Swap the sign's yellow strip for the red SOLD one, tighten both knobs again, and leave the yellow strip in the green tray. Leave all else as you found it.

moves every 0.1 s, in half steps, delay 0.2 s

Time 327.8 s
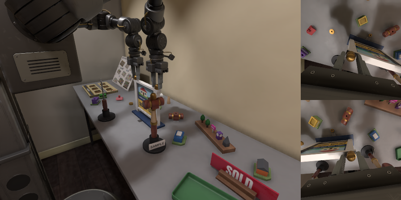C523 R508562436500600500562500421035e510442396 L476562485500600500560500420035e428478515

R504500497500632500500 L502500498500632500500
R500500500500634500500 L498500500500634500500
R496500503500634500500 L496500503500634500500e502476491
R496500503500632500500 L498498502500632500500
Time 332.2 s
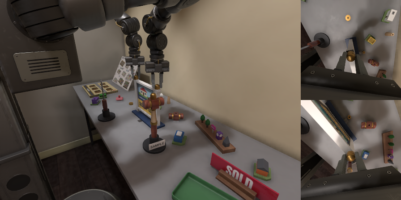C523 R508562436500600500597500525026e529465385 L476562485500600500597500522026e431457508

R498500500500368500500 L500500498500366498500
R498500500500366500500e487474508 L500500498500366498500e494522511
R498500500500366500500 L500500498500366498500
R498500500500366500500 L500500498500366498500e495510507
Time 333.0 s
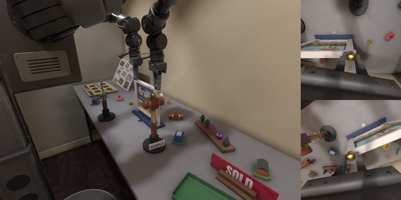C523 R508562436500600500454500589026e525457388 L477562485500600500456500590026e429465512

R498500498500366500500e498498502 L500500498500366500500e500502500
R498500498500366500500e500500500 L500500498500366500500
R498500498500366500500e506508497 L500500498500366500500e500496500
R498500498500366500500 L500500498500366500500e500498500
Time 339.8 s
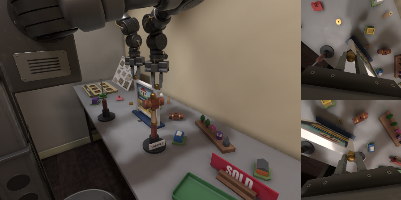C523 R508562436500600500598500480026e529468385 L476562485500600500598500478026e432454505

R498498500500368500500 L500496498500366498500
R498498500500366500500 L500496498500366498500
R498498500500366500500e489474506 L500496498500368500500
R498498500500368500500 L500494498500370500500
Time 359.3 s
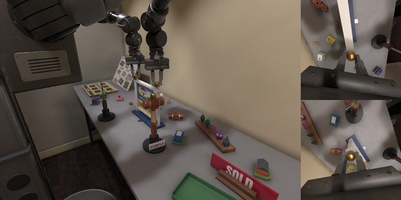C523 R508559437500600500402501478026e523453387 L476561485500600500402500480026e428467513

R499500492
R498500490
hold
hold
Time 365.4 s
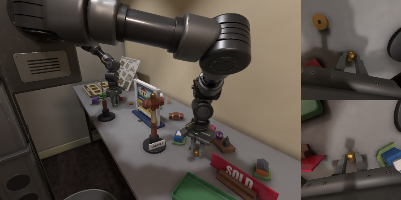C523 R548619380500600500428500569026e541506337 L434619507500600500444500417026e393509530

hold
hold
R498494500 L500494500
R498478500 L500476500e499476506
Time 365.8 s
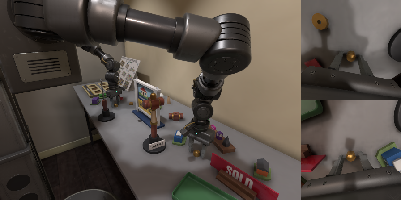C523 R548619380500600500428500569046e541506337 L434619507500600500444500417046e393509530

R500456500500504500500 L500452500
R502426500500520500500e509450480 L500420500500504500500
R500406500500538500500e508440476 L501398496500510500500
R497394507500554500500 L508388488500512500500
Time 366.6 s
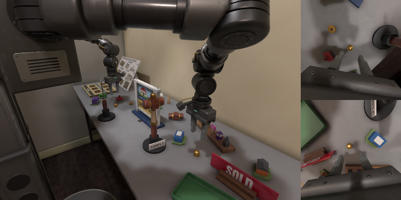C523 R547590382501600501464500593033e543489330 L437589504501600500437501423046e393489533

R485408560500566502500e500446545 L564434427498514502500e591450465
R480414569500568500500e498438557 L569442422498514502500
R471418573500568500500e493426571 L571446422500514500500
R459424573500568500500e489430571 L573448421500514500500
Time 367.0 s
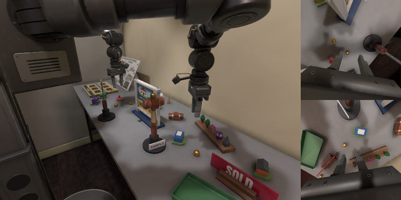C523 R545572393500600500508500600030e543479337 L449575490500600500430500429046e409479527

R448430569500566500500e484430568 L574448427500514500500e584450440
R437434565500568502500e480438567 L581444432500514500500e581438432
R430440560500568502500e477446563 L586444439500514500500e573442432
R423448555500564502500e475448564 L592444448498514500500e563454433
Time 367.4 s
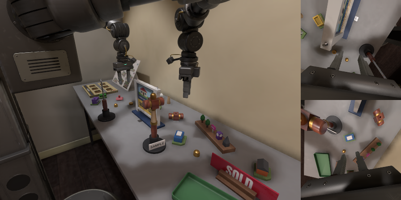C523 R537559405501600500546499589030e542468347 L461566477500600500424500435046e422473519

R428458548500558500500e476456555 L592452461498514498500
R440468538500546500500 L593472477500512498500
R458480524500532500500 L579502489500510500500
R479490510500516502500 L552530496500506500500
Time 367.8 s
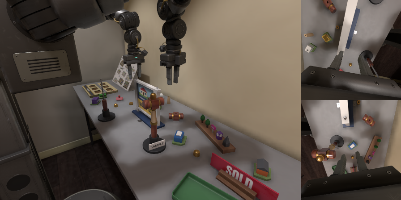C523 R521549416501600500580499560030e536457362 L481556467500600500418500443046e437463503

R494498501 L524546498
L504548499
R498498502500500500500 L498536502502500498460
L496520503502500498460
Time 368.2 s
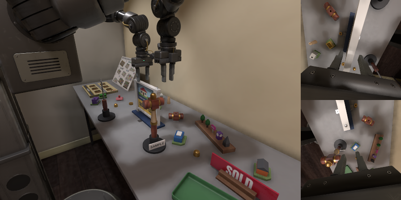C523 R519548417500600500584500554030e535456363 L488562467499600500416499446046e442467499

L498508500500500500460
L500500498500500500467
hold
L500500500
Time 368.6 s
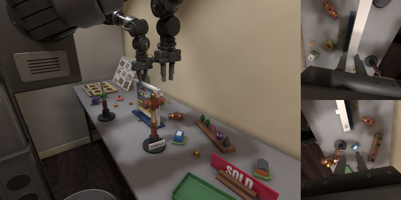C523 R519547418500600500584500554030e535456363 L488565467500600500416500446023e443470499

hold
hold
L500500500
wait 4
R500500502
R501500504
hold
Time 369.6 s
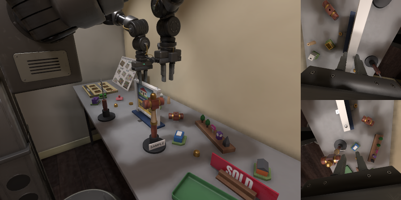C523 R519547418500600500584500554030e535456363 L488565467500600500416500446023e443470499

hold
hold
L500484500
L500466500
L500452500
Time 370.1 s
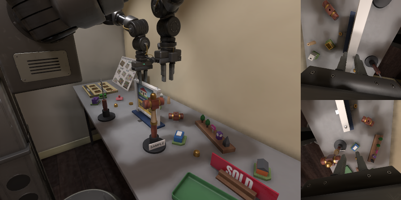C523 R519548418500600500584500554030e535456364 L488565467500600500416500446023e443470499

R498498500 L495450497
L483460487
L467480476e491478504
L450518460
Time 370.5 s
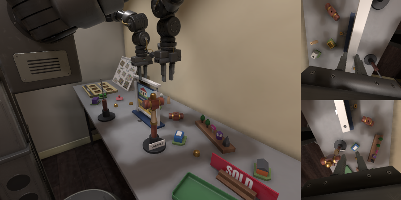C523 R519548418500600500584500554030e535456364 L488558467500600500416500446023e441465499

R500500500 L441552454
L438578450
L441586456
L446592459
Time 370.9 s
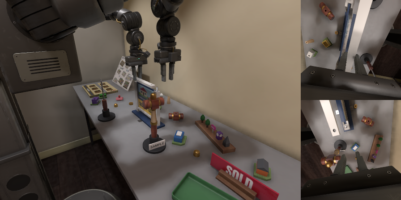C523 R519547418500600500584500554030e535456364 L478561459500600501416501446023e441469500

L452592462e517572491
L459598467e517576485
L469602475e512584486
L479608484e506592487
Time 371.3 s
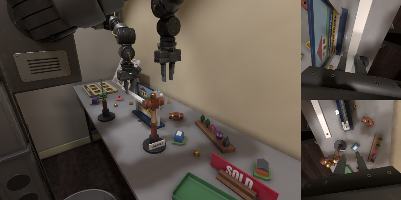C523 R519547418500600500584500554030e535456364 L469577452500600500416500446023e444480499

L488608492e501590486
L495610497e497586486
L498606498e495580485
L500588500
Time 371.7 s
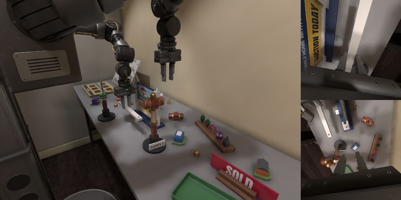C523 R519548418500600500584500554030e535456364 L464601448500600500416500446023e445501496

L500566500
L500544500
L498528500
L500512502
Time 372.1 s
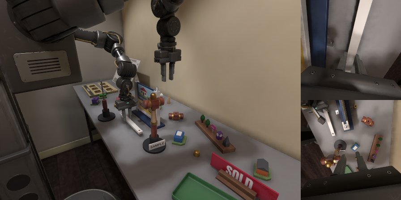C523 R519547418500600500584500554030e535456364 L464616448500600500416500446023e444510493

hold
hold
hold
L500504500500500500523
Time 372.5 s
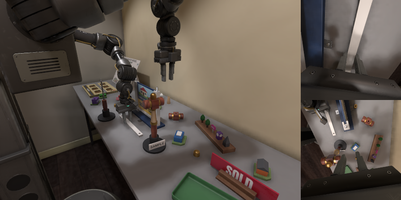C523 R519547418500600500584500554030e535456364 L464619448500600500416500446023e444513493

hold
hold
hold
hold
hold
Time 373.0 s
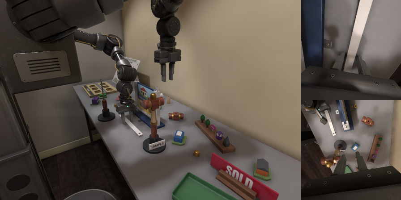C523 R519547418500600500584500554030e535456364 L464620448500600500416500446044e444513493

L498494500
L498478500
L500458500
L502430500498500498500
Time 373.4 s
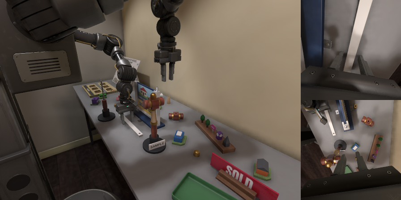C523 R519547418500600500584500554030e535456364 L464619448500600500416500446046e444513493

L502406500495500497500e499426529
L505392503491500496500e492418534
L507390507491500496485e487412537
L515390514491500494500
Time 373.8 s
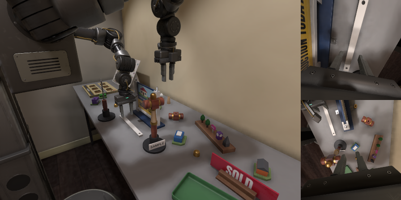C523 R519547418500600500584500554030e535456364 L464605448502600498416501446046e444504496

L520392519491500494500
L525396528489500494500
L531400535489500496500
L537404544489500494500
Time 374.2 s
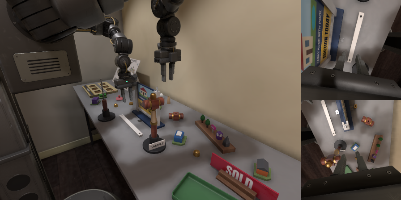C523 R519547418500600500584500554030e535456364 L467583451506599492416501446031e440488504

L542408549491500494500e455436533
L544414553491500494500e456442528
L547420554491500494500e461450521
L551448554491500494500e472474515
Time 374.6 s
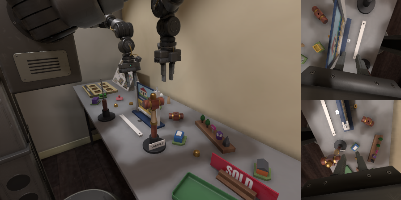C523 R519547418500600500584500554030e535456364 L476562461511598484416500446031e429471513

L552480551491500496500
L540530529493500497500
L527566503
L514576487
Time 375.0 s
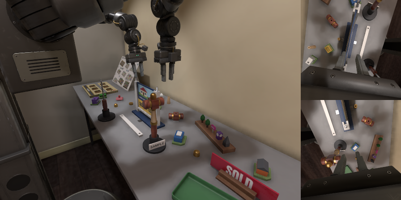C523 R519547418500600500584500554030e535456364 L484556470513597479416500446031e425468516

L509566484
L506548487
L504534491
L504518497
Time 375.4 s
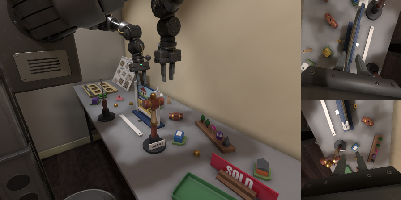C523 R519547418500600500584500554030e535456364 L487569468514597478416500446031e429478514

hold
hold
L498500498500500500469
hold
hold
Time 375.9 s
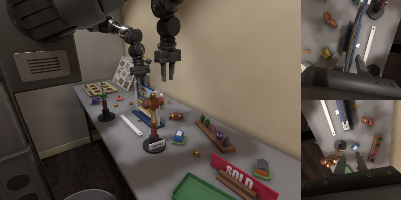C523 R519547418500600500584500554030e535456364 L488573467514597478416500446031e430481513

hold
hold
hold
hold
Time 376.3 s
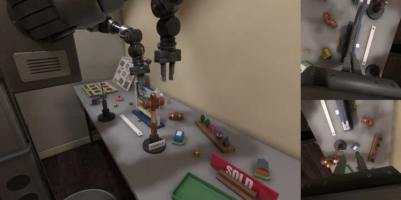C523 R519547418500600500584500554030e535456364 L488573467514597478416500446004e430481513

hold
L500480500
L500460500e498466498
L502438500
L500428500
L500418498
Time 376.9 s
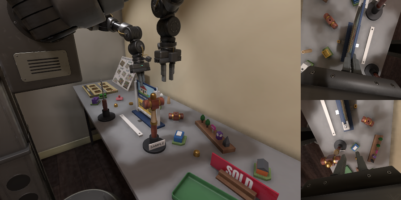C523 R519547418500600500584500554030e535456364 L488567467514597478416500446004e430476513

L500420500
L500420500
L500420500
L498418500e484440493
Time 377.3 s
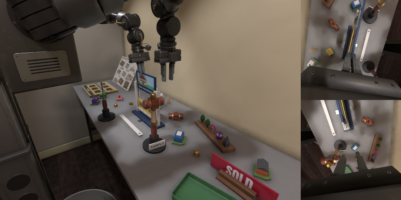C523 R519547418500600500584500554030e535456364 L488553467514597478416500446004e428469513

L494416499
L474418501
R496500503 L447426502
R487502519 L418450505
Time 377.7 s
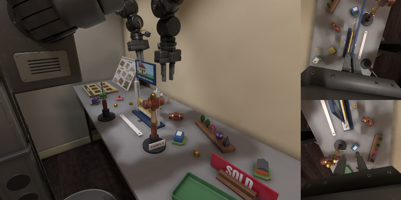C523 R519547418500600500584500554030e535456364 L487537467514597478416500446004e425458512

R474504537 L398476507
R459506565 L388498509
R446508583 L388508509e420502539
R438510595 L394514507e421504535
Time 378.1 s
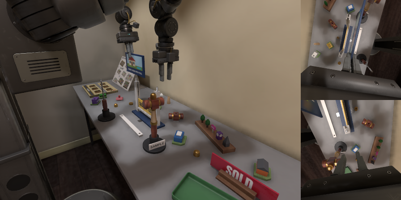C523 R516548423500600500584500554030e534457367 L471528468514597479416501445004e413451518

R436510595 L403516506e428506530
R437510597 L423514502
R436510595 L447510502
R438518595e431516590 L474506501
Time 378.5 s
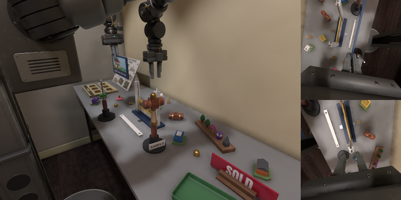C523 R504550441500600500584500554030e526459385 L451531470514597478416500445004e398452525

R443530590e430524584
R456560569e446546569
R471586544e466564549
R489600518e485570529
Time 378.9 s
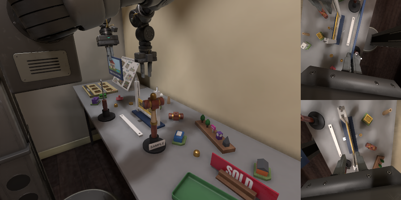C523 R493554460500600500584500554030e513462403 L446532470514597478416500446004e392453527

R499600504
R502598498
R502596498
R500594498
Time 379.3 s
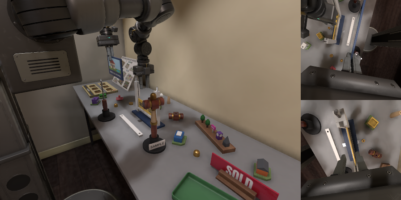C523 R490576463500600500584500554030e508479412 L446532470514597478416500446004e392453527

R500590500
R500574500
R502554500
R500540500
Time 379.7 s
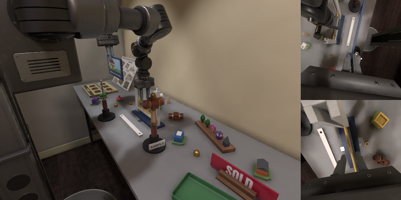C523 R490592463500600500584500554030e507489413 L446532470514597478416500446004e392453527

R500532498
R500520498
R500508500
hold
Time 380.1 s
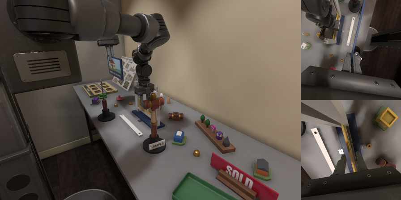C523 R490600463500600500584500554030e505497414 L446532470514597478416500446004e392453527

R500500500500500500470
hold
hold
hold
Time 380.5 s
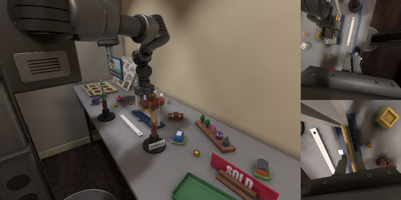C523 R490600463500600500584500554019e505497414 L446532470514597478416500446004e392453527

hold
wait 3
R500478500e502476502
R500454500
R500426500
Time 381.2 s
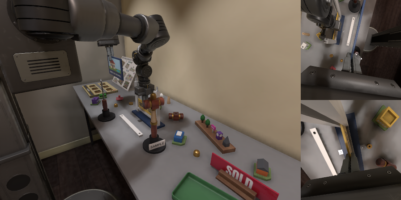C523 R490600463500600500584500554004e505497414 L446532470514597478416500446004e392453527

R500412498
R500404498
R500402500
R498402500
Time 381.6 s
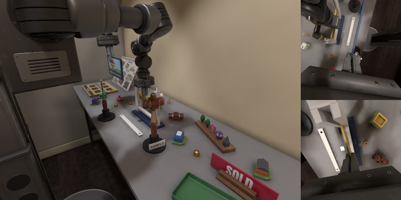C523 R490583463500600500584500554004e508484412 L446532470514597478416500446004e392453527

R498402500e499426492
R500402498
R500402498
R503398495
